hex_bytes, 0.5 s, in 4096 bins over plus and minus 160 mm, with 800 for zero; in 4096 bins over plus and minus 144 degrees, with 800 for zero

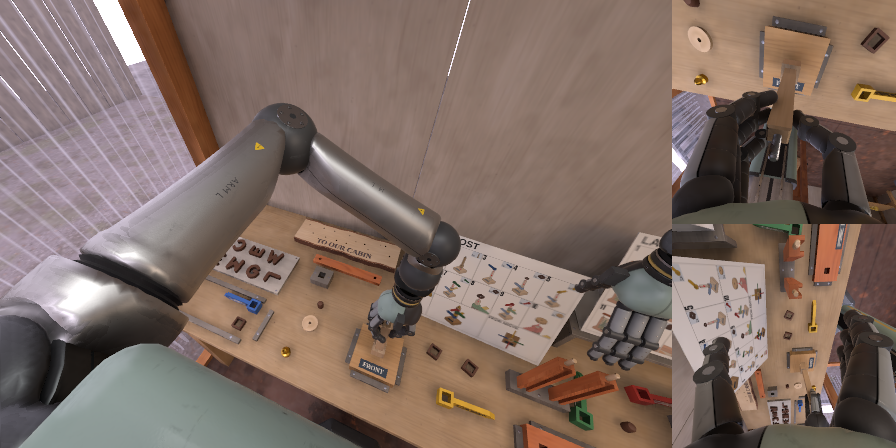R 496 478 202, -2 100 -5, -33 -6 -94, 126, tips 0 -75 145, 23 74 147, 0 74 147, -23 74 147. L 121 624 235, -14 98 -11, 95 10 -30, 16, tips 0 15 144, 23 -16 146, 0 -19 147, -23 -5 143. Base. Camera 834, 0 73 69, 100 0 0

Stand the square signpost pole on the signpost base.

80080080080080080000080080080080080080080080080080080080081F8108D0800800800FCE80080080080080080080080A7F3800800800800800800
